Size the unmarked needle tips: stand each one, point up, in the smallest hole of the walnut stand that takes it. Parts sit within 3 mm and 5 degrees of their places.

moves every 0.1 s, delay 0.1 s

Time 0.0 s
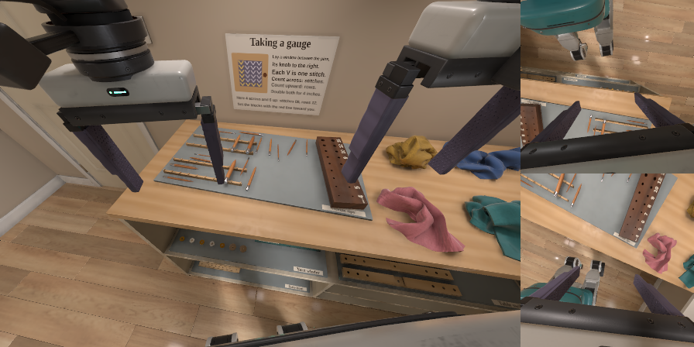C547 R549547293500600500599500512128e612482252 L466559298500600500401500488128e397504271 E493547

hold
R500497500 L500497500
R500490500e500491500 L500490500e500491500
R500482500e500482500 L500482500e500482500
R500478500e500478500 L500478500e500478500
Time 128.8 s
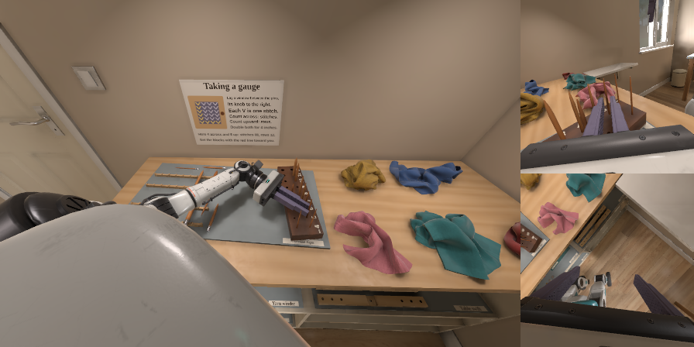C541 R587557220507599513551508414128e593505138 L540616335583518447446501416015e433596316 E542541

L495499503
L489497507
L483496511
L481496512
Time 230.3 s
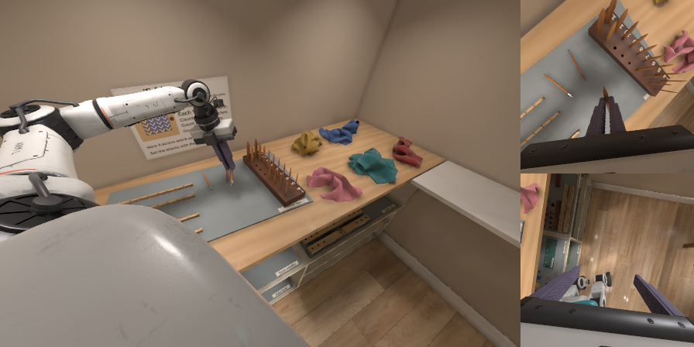C541 R587557220507599513551508414128e593505138 L474602372523597504597478486009e400540322 E542541

L520491530517508497500
L519493529517508497500
L519495528517509497500
L518497527517509497500
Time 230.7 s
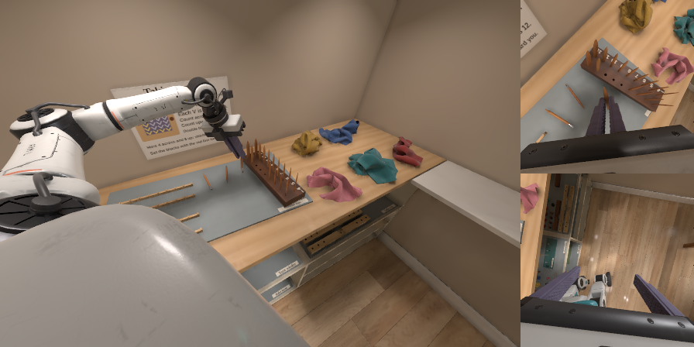C541 R587557220507599513551508414128e593505138 L482598385529593524593479468009e402543325 E542541

L517499526517508497500
L515501523517508497500
L513503521517508497500
L511505519517508497500
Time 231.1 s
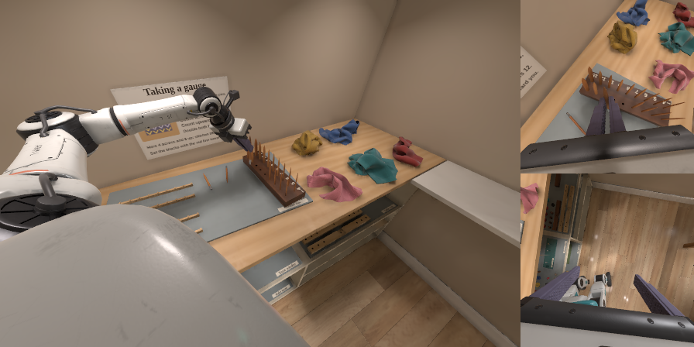C541 R587557220507599513551508414128e593505138 L491598398538581545586487450009e403544325 E542541

L510508516516508497500
L508511512515508497500
L506513509513507498500
L503511505508504499500
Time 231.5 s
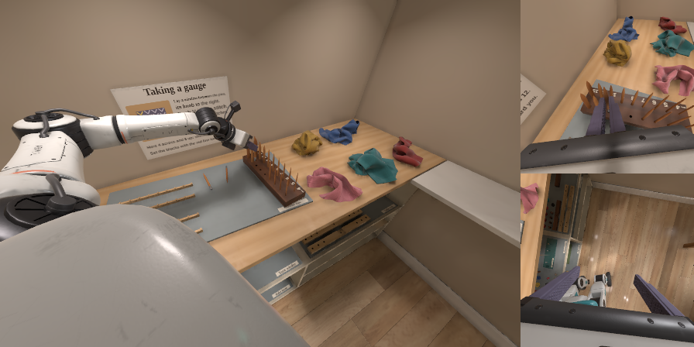C541 R587557220507599513551508414128e593505138 L495602404547567557578497438009e402544324 E542541

L501510501
L500507500
L500505500
hold
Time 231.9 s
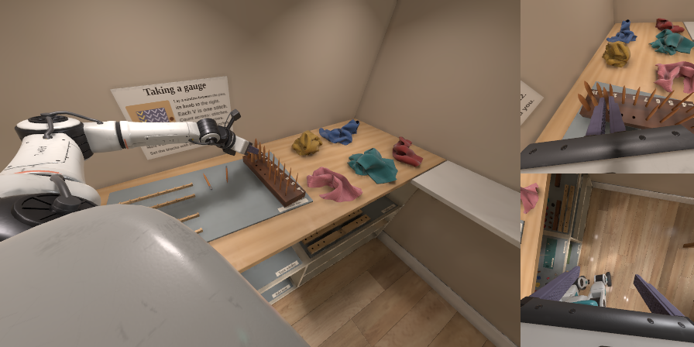C541 R587557220507599513551508414128e593505138 L495605405549564559577500436009e402545324 E542541

L500501500
hold
hold
L499504499501500500500
L499507498502500500500
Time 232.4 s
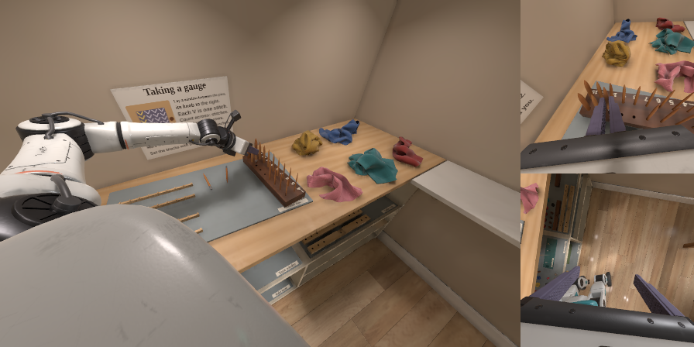C541 R587557220507599513551508414128e593505138 L495606405549564559577500436009e402545324 E542541

L499507499
L499506500
L500507500
L500507500
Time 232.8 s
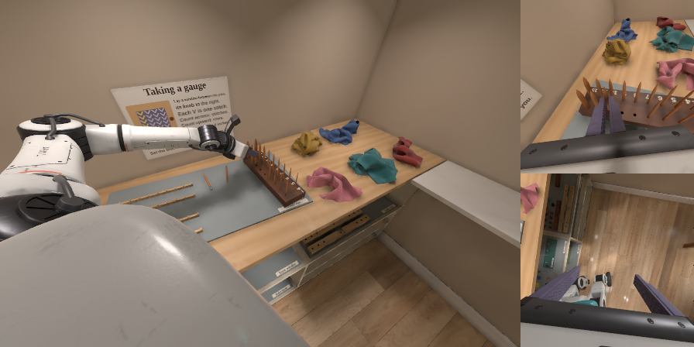C541 R587557220507599513551508414128e593505138 L495609405549563560577501436009e402546324 E542541

L500505500
hold
hold
hold
L500507500
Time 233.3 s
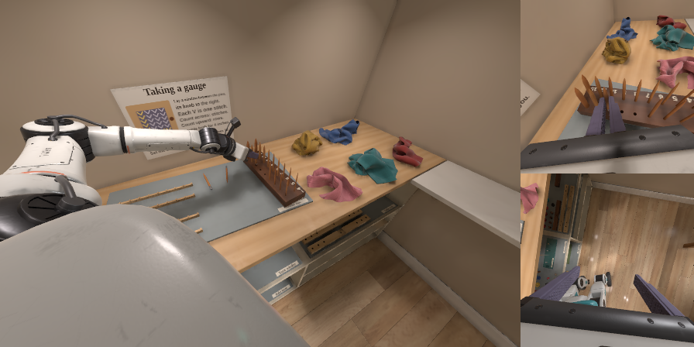C541 R587557220507599513551508414128e593505138 L495611405549563560577501436009e402547324 E542541

L500513500
L500512500
L499507500500500500511
hold
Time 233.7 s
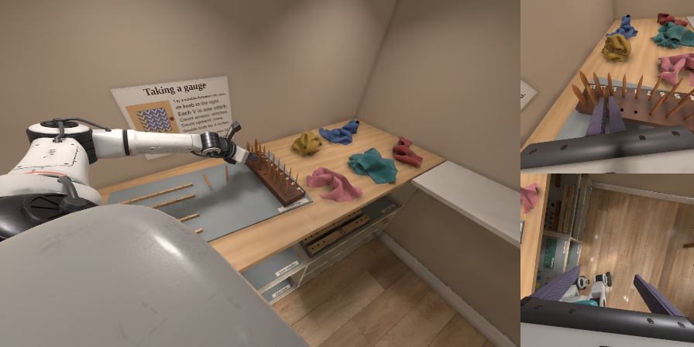C541 R587557220507599513551508414128e593505138 L495615405549563560577501436009e403548325 E542541

hold
L500503500
L501500500
hold
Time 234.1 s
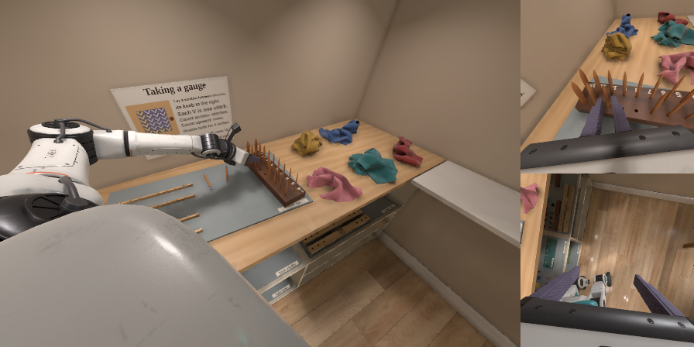C541 R587557220507599513551508414128e593505138 L495616405549563560577501436020e403548325 E542541

hold
hold
L497496496
L493491492
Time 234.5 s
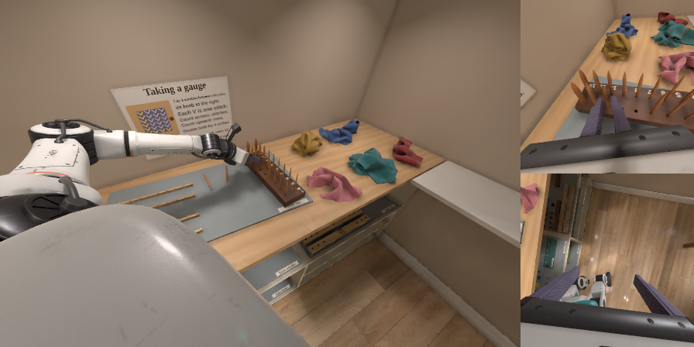C541 R587557220507599513551508414128e593505138 L495616405549563560577501436020e403548325 E542541

L490487488
L489486486
L491487489499498500500
L493489493497494500500
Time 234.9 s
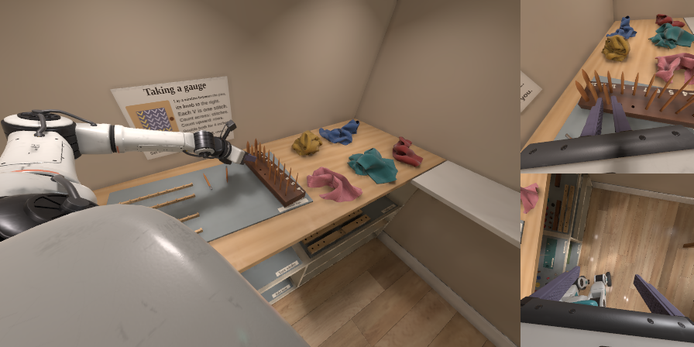C541 R587557220507599513551508414128e593505138 L491611400549563560577501436020e399542322 E542541

L492490494495490501500
L487491493494487502500
L484494492494485502500
L483497493494484501500
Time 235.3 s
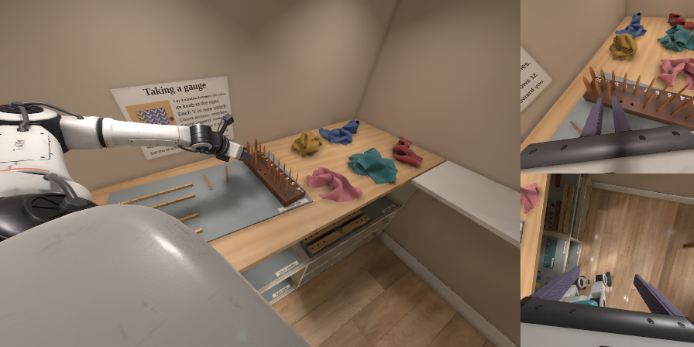C541 R587557220507599513551508414128e593505138 L487606397539568562585498448020e397538320 E542541

L481502494494484501500
L480506494493485502500
L479510495493485502500
L479512496494485502500
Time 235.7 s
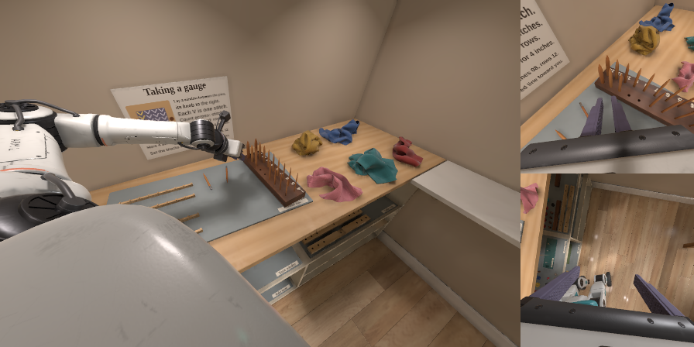C541 R587557220507599513551508414128e593505138 L480606394525573563594496467020e397538320 E542541

L480515496494485502500
L481517497493485502500
L482519499493484502500
L484519501494484502500
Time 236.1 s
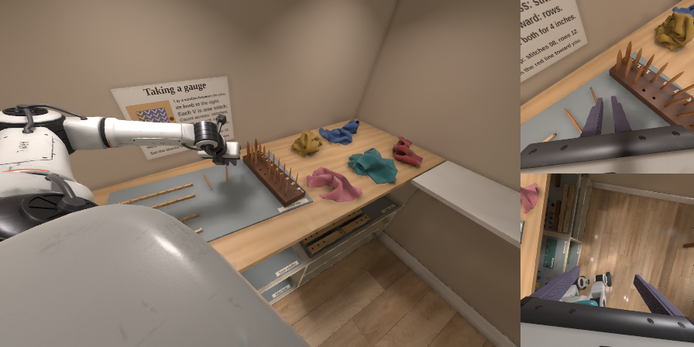C541 R587557220507599513551508414128e593505138 L470612392507581559600497493020e399541322 E542541

L487520503494485501500
L490519504494486501500e513513510
L493515504496491501500e510509507
L497510504499497501500
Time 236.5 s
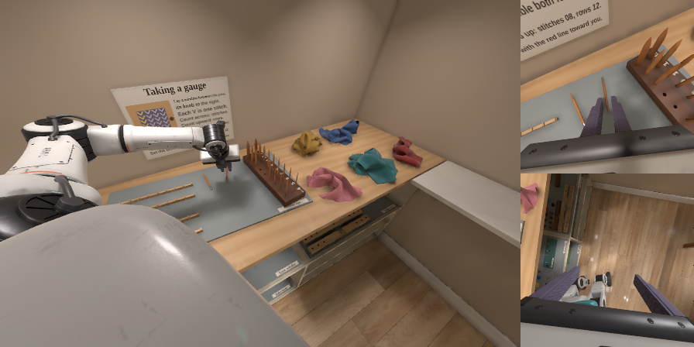C541 R587557220507599513551508414128e593505138 L464621393493586550599499516020e403547325 E542541

L499508502
L499504503
L500502502
hold
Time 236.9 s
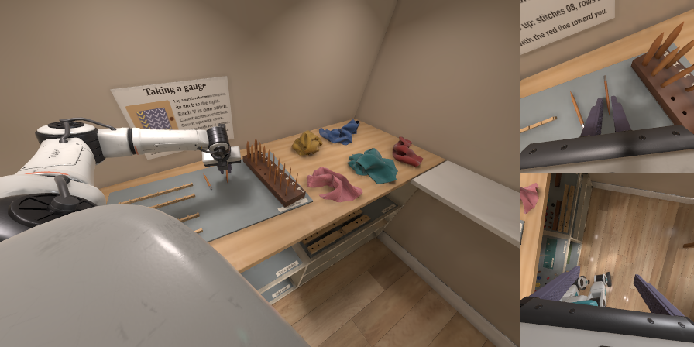C541 R587557220507599513551508414128e593505138 L463625394491587549598500519020e405549326 E542541

hold
hold
L499510505
L498519511
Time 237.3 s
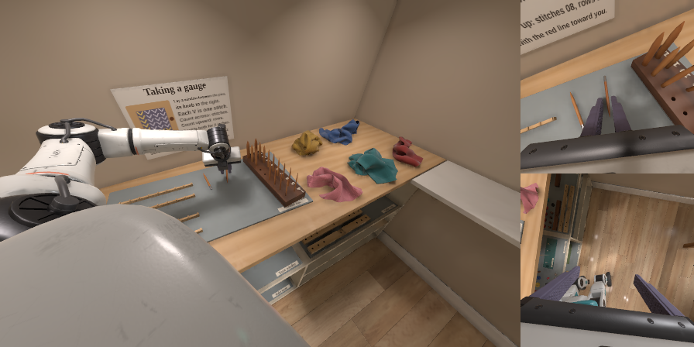C541 R587557220507599513551508414128e593505138 L463625395491586549598500518020e405549326 E542541

L498520511
L498515508
L499509505
L499504503
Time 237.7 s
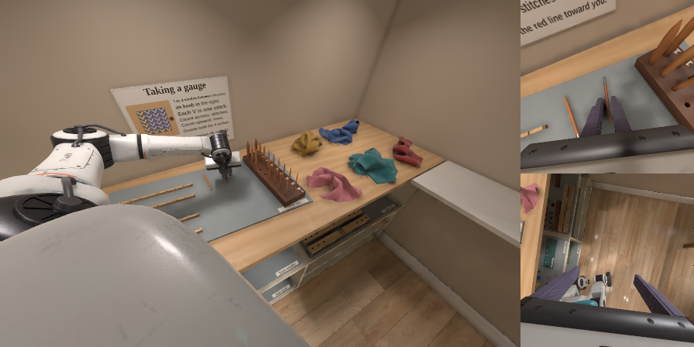C541 R587557220507599513551508414128e593505138 L462633399491587549598500519020e407553327 E542541

hold
hold
L500501500500500500480
hold
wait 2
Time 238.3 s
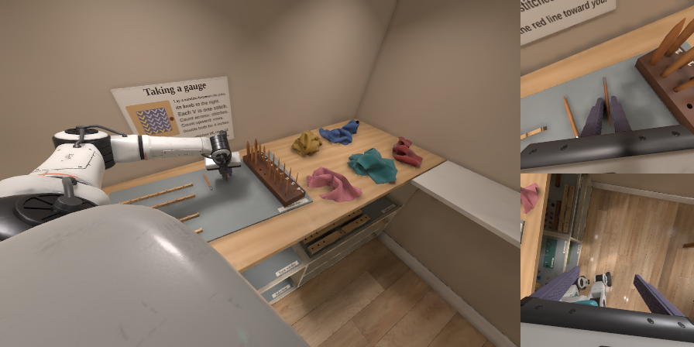C541 R587557220507599513551508414128e593505138 L462634400491586549598500518020e408553328 E542541

hold
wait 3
L500496500
L501490500499499499500
L502482500496496495500
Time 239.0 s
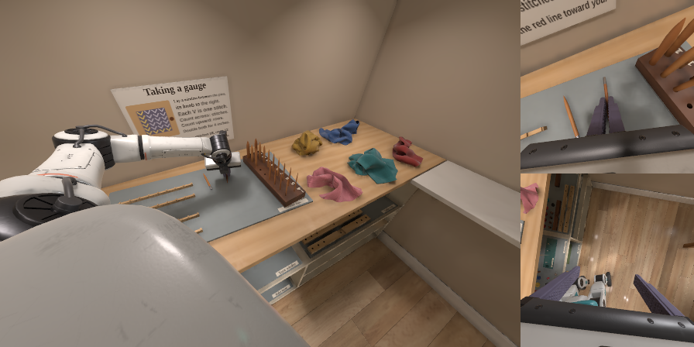C541 R587557220507599513551508414128e593505138 L462633400491587549598500518007e408553327 E542541

L504477499492493491500
L506476499490491489500
L509477499490491489500
L511478498490491488500
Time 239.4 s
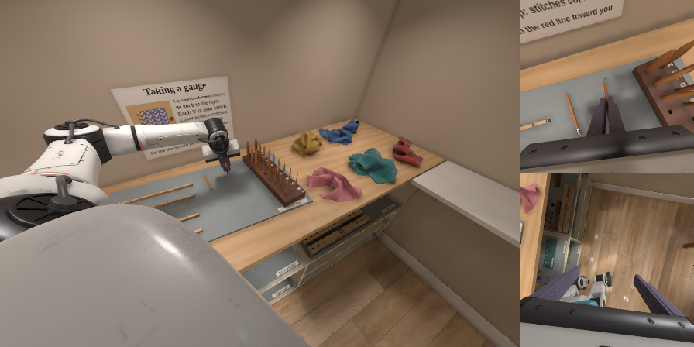C541 R587557220507599513551508414128e593505138 L463624399497592540596491528007e407550327 E542541

L513479497489490488500
L514480497489490488500
L515481497489491488500
L516482496490491489500
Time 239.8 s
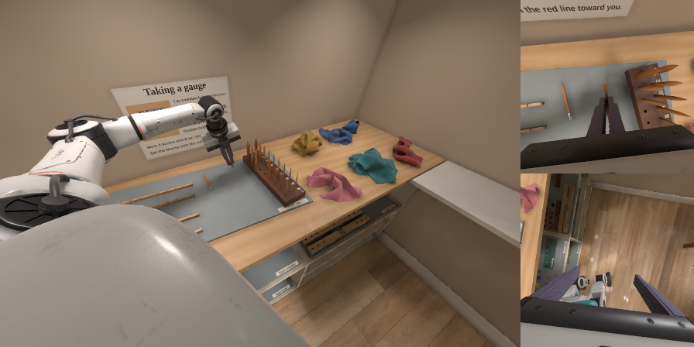C541 R587557220507599513551508414128e593505138 L469615398509596525588480544007e409550329 E542541

L517483496490490489500
L517483496490490488500
L518485496489490488500
L519486497489490488500
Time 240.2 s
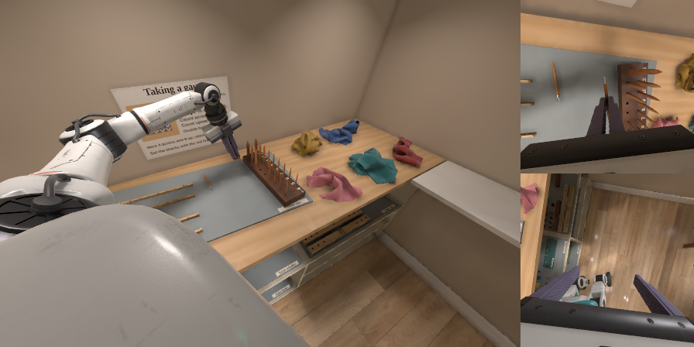C541 R587557220507599513551508414128e593505138 L476607396524596512576474560007e412551331 E542541

L520487497490491488500
L519489496490491488500
L519490496490490488500
L519492496490490488500
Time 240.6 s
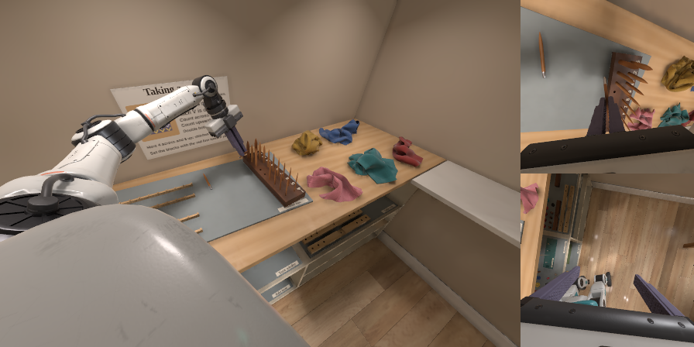C541 R587557220507599513551508414128e593505138 L484602395538592502563472573007e416552333 E542541

L518493496489491488500
L518495496489491488500
L518497497490490488500
L516498497490490488500
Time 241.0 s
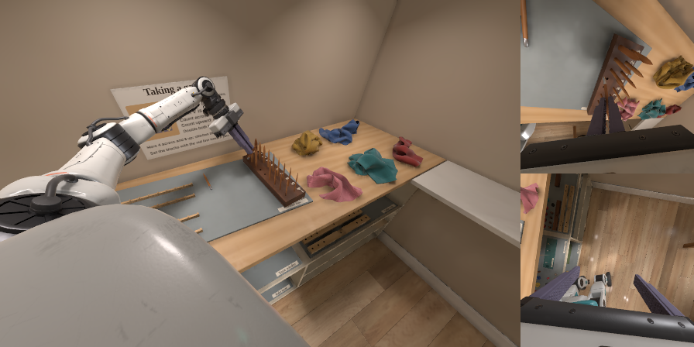C541 R587557220507599513551508414128e593505138 L493598393557582494544476587007e417554333 E542541

L514500497490490488500
L514502497489490488500
L513504498489491488500
L511506498490491488500
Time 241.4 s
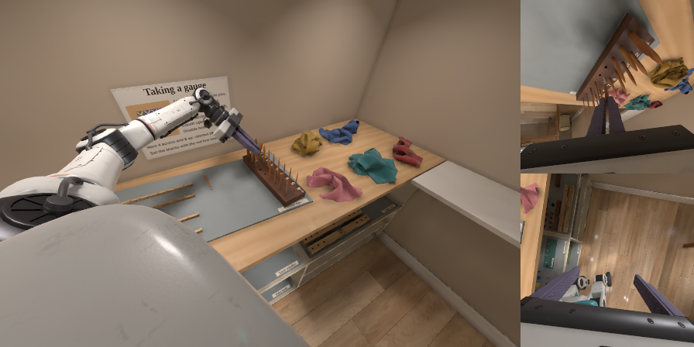C541 R587557220507599513551508414128e593505138 L500598392572569492526484595007e415557331 E542541

L509508498490490488500
L507510498491491489500
L506511499492493490500
L503511500495496495500
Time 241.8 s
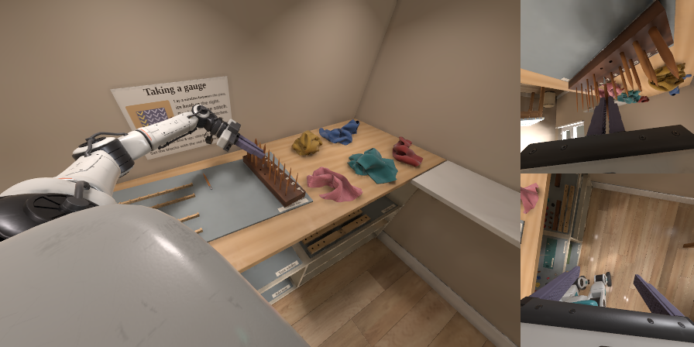C541 R587557220507599513551508414128e593505138 L504601391584554493511496599007e413560329 E542541

L501510500
L500507500500500500500
L500505500
L500503500
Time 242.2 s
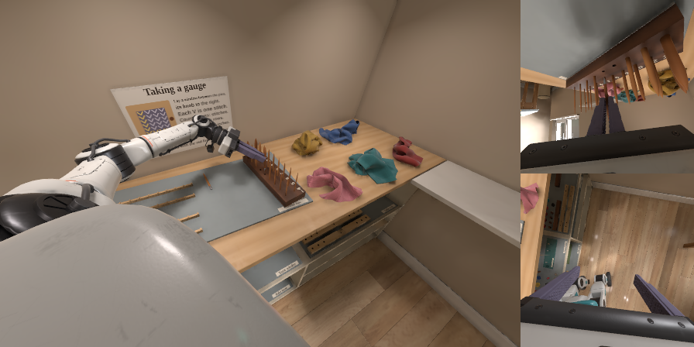C541 R587557220507599513551508414128e593505138 L505605391586550494507500600007e413563328 E542541

hold
hold
hold
L500504499
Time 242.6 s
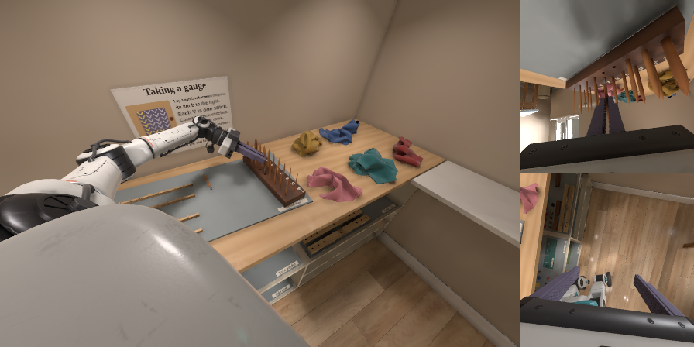C541 R587557220507599513551508414128e593505138 L505606391586550494507500600007e413563328 E542541

L500507499
L500507500
L500506500
L500507500
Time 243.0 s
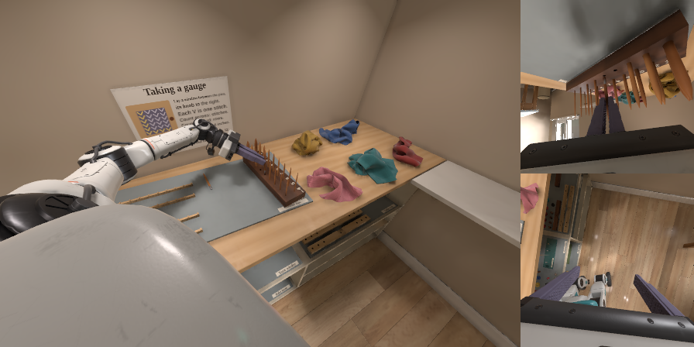C541 R587557220507599513551508414128e593505138 L505609390587550494507500600007e413564328 E542541

L500507500
L500505500
hold
hold
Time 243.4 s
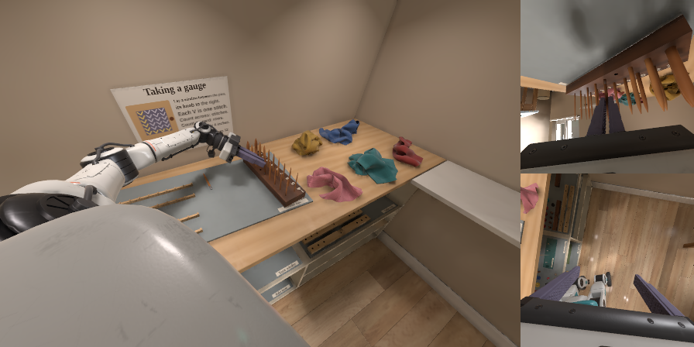C541 R587557220507599513551508414128e593505138 L505611390586550494507500600007e414565328 E542541

L500507500
L500513500
L500512500
L500507500500499500511
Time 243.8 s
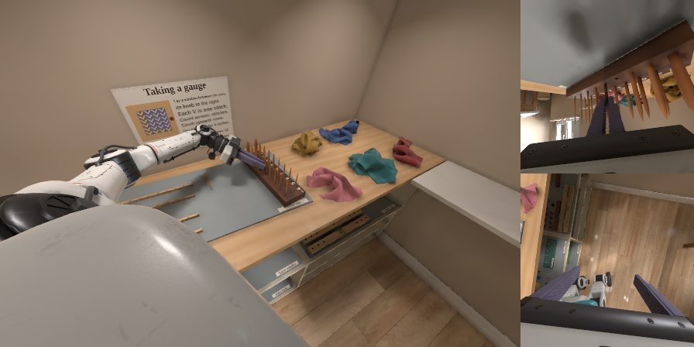C541 R587557220507599513551508414128e593505138 L505614390587550494507500600007e415567328 E542541

L500504500
L500501500
hold
hold
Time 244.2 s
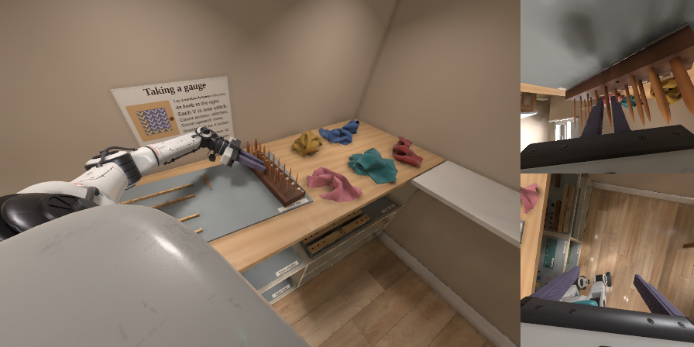C541 R587557220507599513551508414128e593505138 L505616390587550495506500600018e415568327 E542541

hold
hold
hold
L494497500
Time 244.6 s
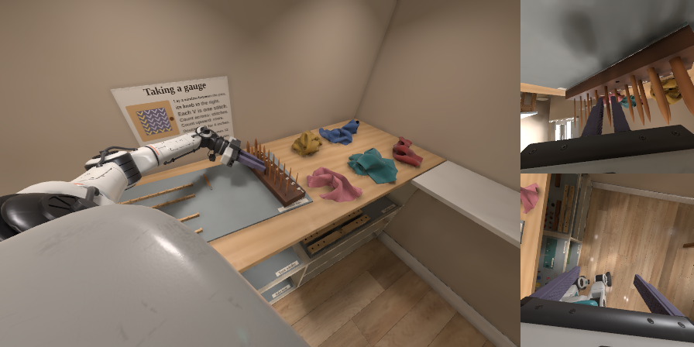C541 R587557220507599513551508414128e593505138 L505616390587550495506500600018e415568327 E542541

L488493501
L483490501
L481489501500501500500
L485490501501503502500
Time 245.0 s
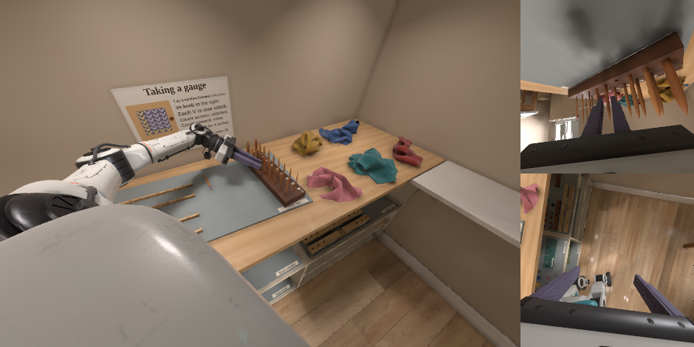C541 R587557220507599513551508414128e593505138 L499613391586550495506500600018e412565327 E542541

L491491500502504504500
L489492500505507508500
L484492500507510511503
L480493500507511512500
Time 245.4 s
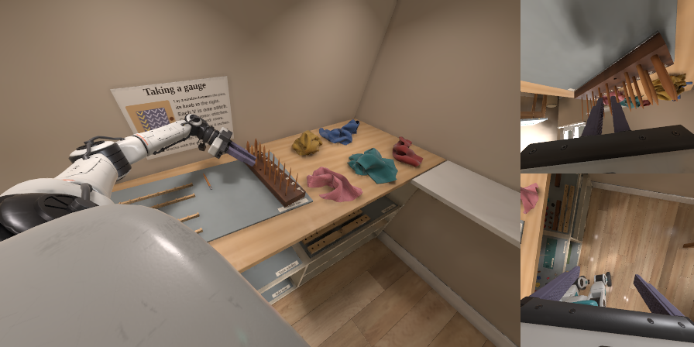C541 R587557220507599513551508414128e593505138 L493609391581558490515495599018e411561328 E542541

L477495499507511512500
L474497499507511512500
L472499499507511512500
L471501499506511511500
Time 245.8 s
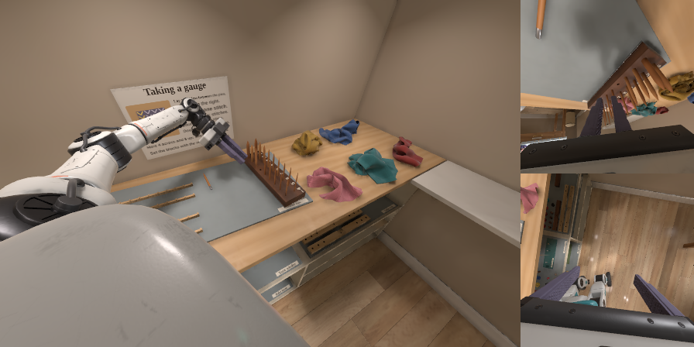C541 R587557220507599513551508414128e593505138 L483607391567573485533489594021e412557330 E542541

L470503499506511511500
L469505498507511512500
L468505498508511512500
L469507499507511512500
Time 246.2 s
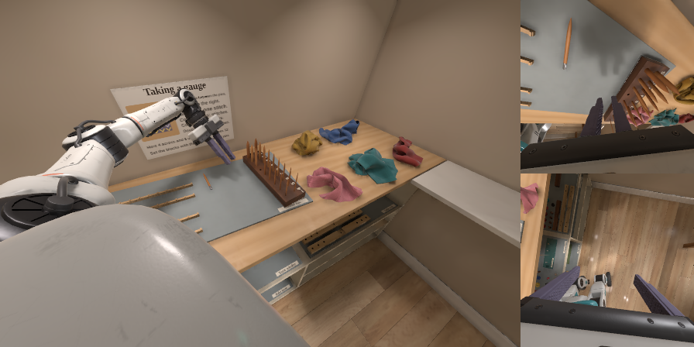C541 R587557220507599513551508414128e593505138 L469608390551585483550487586021e412553330 E542541

L469508499507511512500
L470510499507511512500
L471511498507511512500
L474511498507511511500
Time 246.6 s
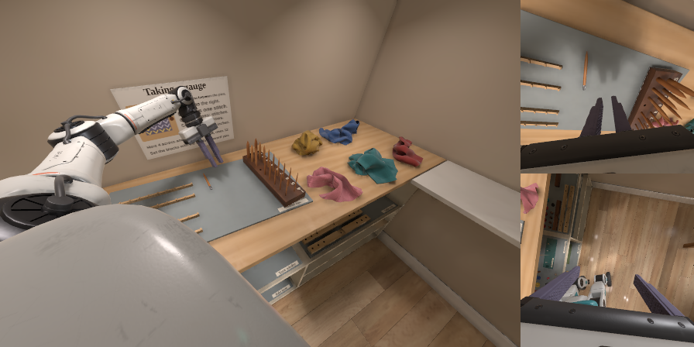C541 R587557220507599513551508414128e593505138 L456612390532594486566489574021e409550329 E542541

L476512499507511512500
L479514499507511512500
L482514500507511511500
L485515499507511512500
